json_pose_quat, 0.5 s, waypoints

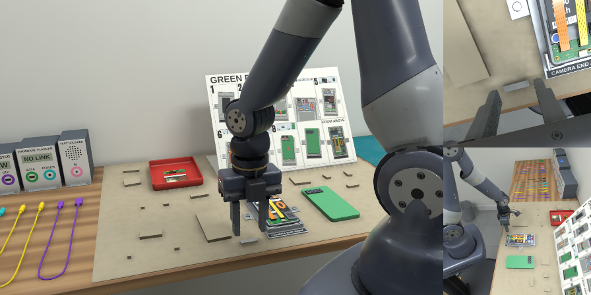R 348 38 36, 0 0 -100, -45 -89 0, 43. Base. Camera -87 488 427, 71 -62 -34, -67 -74 -3
{"arm": {"position": [0.348, 0.038, 0.036], "rotation": [0.000, 0.972, -0.233, 0.002], "gripper": 0.043}, "base": [0.000, 0.000, 0.000]}

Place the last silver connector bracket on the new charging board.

{"arm": {"position": [0.347, 0.041, 0.014], "rotation": [-0.002, 0.971, -0.238, 0.000]}}
